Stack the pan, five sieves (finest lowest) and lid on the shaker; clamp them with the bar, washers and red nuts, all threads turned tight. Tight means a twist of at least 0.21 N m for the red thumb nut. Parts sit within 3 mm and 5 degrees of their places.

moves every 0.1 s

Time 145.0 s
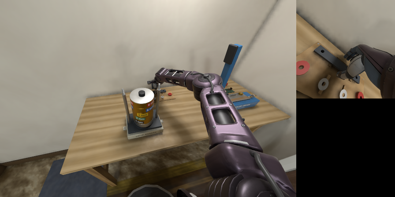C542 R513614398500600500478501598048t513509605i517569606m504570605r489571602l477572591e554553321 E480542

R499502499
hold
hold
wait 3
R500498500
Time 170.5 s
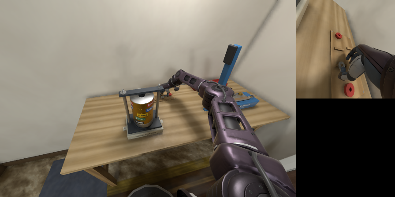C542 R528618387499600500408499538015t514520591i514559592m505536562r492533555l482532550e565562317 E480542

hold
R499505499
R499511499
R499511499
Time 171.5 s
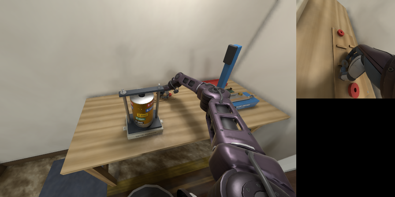C542 R528623387499600500408499538015t514520591i514559592m505536562r492533555l482532550e564565317 E480542

hold
Ri501495500
Rt500499499i500499499
Rt500501499i501496498m500500499r500500499l501501499
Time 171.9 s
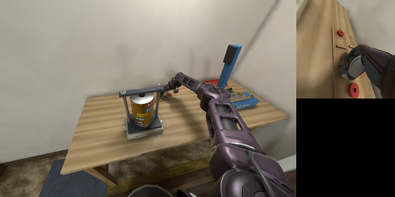C542 R528623387499600500408499538010t514523591i514555592m505536562r492533555l482532550e564565317 E480542

Rt500502499m500500497r500500497l501500498
Rt501504499i501496499l501500498
Rm500500497l500500498
Rt501505498i501495498m500500497r500500498l500500498
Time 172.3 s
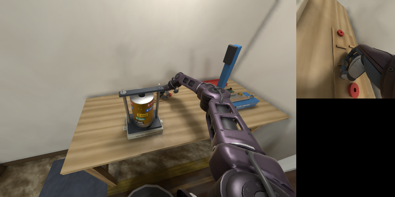C542 R528622387499600500408499538010t514523591i515554591m505536559r492533553l482533548e564565317 E480542

Rr500500498l500500498
Rm500500497r500500498
R499499498r500500498l501501498
R499495498
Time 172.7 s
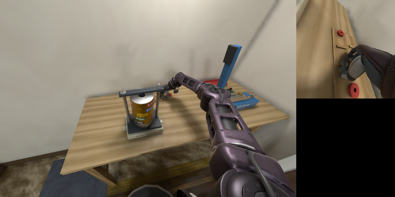C542 R528622387499600500408499538010t515523591i515554591m505536555r492533550l482533545e564565317 E480542

R499490498m500501498r500501498l500501498
R499481496
R498472493e512481498
R495462485
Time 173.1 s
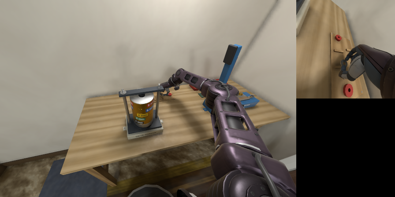C542 R527614385499600500408499538010t515523591i515554591m505537553r492534548l482534544e567560316 E480542

R493455477t500505498m500500499r500501499l500501499
R492451470500501500500
R491451468499502500500
R491451467499503500500
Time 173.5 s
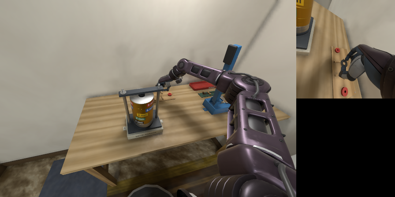C542 R524595374500600500408499540010t515523591i515554591m505537553r492535548l482535543e579550310 E480542

R491451467500504500500r499501499e520477483
R491451466500504500500
R491452465499503500500
R489455463499503500500
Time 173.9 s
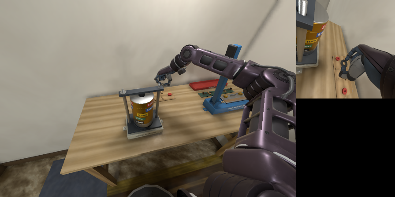C542 R520575360500600501411499545010t515523591i515554591m505537553r491536547l482535543e586541304 E480542

R488459460499503500500
R487461458500504500500
R486463457500504500500
R487469460499504501500e505486490
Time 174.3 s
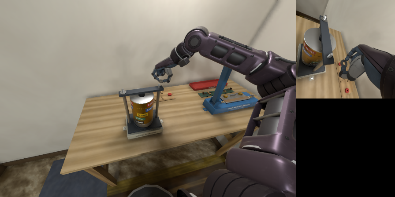C542 R515560343500600501413499550010t515523591i515554591m505537553r491536547l482535543e589536299 E480542

R488476465499504500500
R491487474499503500500
R494496484
R497501492500501500500
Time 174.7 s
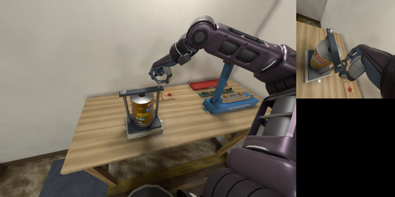C542 R513555334499600500415499553010t515523591i515554591m505537553r491536547l482535543e590532297 E480542

hold
R499500499500500500500
hold
hold
hold
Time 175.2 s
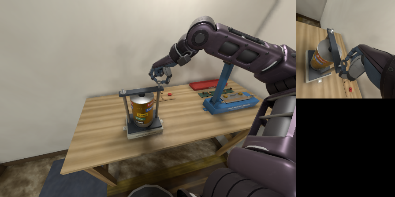C542 R512555334499600501416499554010t515523591i515554591m505537553r491536547l482535543e591533296 E480542

hold
R498500500
hold
hold
Rt501505498i500495499
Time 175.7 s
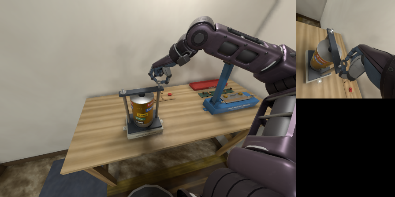C542 R512555334499600501416499554010t515523591i515554591m505537553r491536547l482535543e590532297 E480542

hold
hold
R500500499
R501501499
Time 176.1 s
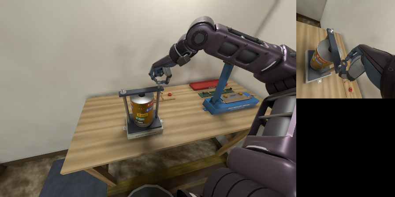C542 R512556334499600501416499554010t515523591i514554592m505537553r491536547l482535543e591533296 E480542

R501503499
R500504499
R499506499
R499507499
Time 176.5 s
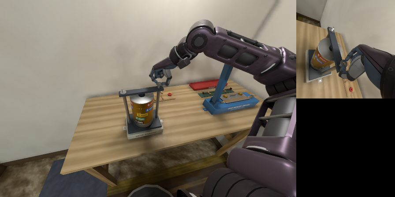C542 R513558334499600501416499553010t515523591i514554592m505537553r491536547l482535543e591533296 E480542

R499508499
R499509499
R499509499
R499508499
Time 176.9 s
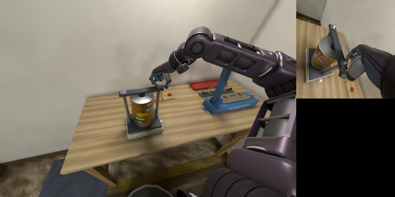C542 R513561334499600501416499554010t515523591i514554592m505537553r491536547l482535543e592535296 E480542

hold
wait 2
Rt500503499i500497499
R499500500t500500499i500499500
R499499500t500498500i500502500
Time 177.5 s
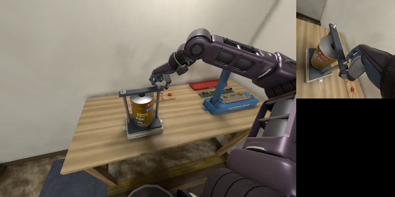C542 R513562334499600501416499554010t515523591i514554592m505537553r491536547l482535543e592535296 E480542

R499497499t500496500i500504500
R499492499i499505500
R499486499t499499500m500499505r500498502l500500502
R499480499r500499505l500498504
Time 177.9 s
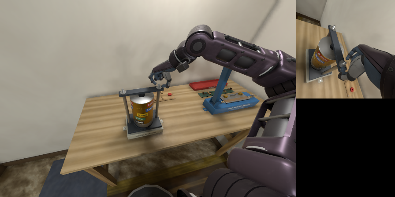C542 R513559334499600501416499554016t515519591i514559592m505537554r491535547l482535543e591534296 E480542

R499476499m500500505r500499504l500499503
R499478499i500500499m500500505l501499504
R499484499m500500504r500501503l501499503
Rm500500503
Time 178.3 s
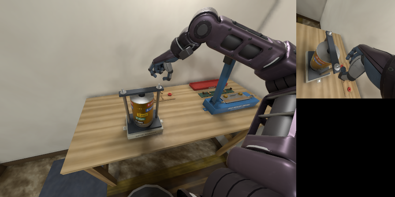C542 R513551334499600501416499554015t514520590i514559591m505536561r491534552l482533548e590531297 E480542

R500497500r500500502
Rr500500501l500500501
Rr500500501
Rr500500501
Rt500499501i500501502m500500501
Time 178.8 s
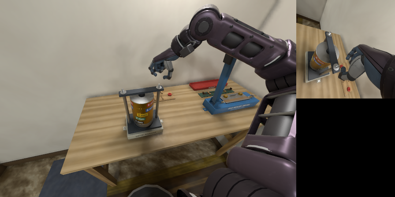C542 R513550334499600501416499554015t514520590i514559591m505536562r491535555l482533550e590531297 E480542

Rt500495507i500507509m500501510r500500503l501500501
Rt500484513i501518513m499508527r500500522l501497511
Rt501475511i502523510m498532539r498521543l499508532
Rt499477505i504519503m499550530r497548542l494535539
